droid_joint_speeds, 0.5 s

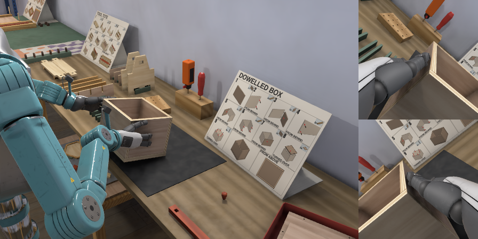R joints 9 44 -47 131 -3 -46 141, 401 -80 131, 35 88 -31, 79 -46 -40, 24, tips 69 86 87, 30 122 115, 4 129 121. L joints 21 47 -61 130 -10 -48 155, 402 65 130, 35 -89 -30, -80 -45 40, 24, tips 69 -87 87, 30 -121 115, 5 -129 122. Torso joints 399. Base. Camera -70 -1002 739, 52 70 -48, 81 -59 1

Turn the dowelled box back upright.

[-0.44, -0.23, 0.23, -0.31, -0.70, 0.57, 0.06, 0.91, 0.000, 0.000, 0.000, 0.000, 0.000, 0.000, 0.002, 0.001, 0.000, -0.49, -0.19, 0.25, -0.31, -0.89, 0.44, 0.23, 0.91, -0.001, -0.002, -0.001, 0.000, 0.000, 0.000, 0.000, 0.000, 0.000, 0.000, 0.000, 0.000, 0.000]
